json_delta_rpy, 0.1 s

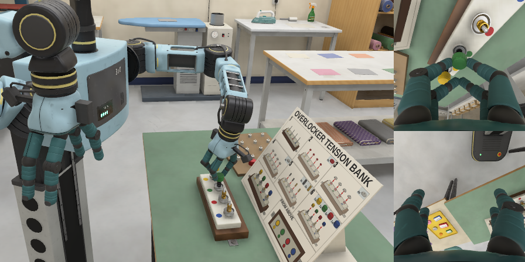R 260 -398 348, 0 0 -100, 0 100 0, 112, tips 19 -66 131, 19 66 131, -19 66 131, -19 -66 131. L 406 70 101, -22 13 -97, -50 -87 0, 18, tips 19 17 131, 19 -17 131, -19 -6 127, -19 6 127. Base. Camera 578 -807 660, -23 87 -44, 96 28 5

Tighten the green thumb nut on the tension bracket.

{"left": {"position": {"x": 3.5, "y": 1.8, "z": 0.0}, "rotation": {"roll": 0.0, "pitch": 0.1, "yaw": -12.5}, "grip": 0.03}}
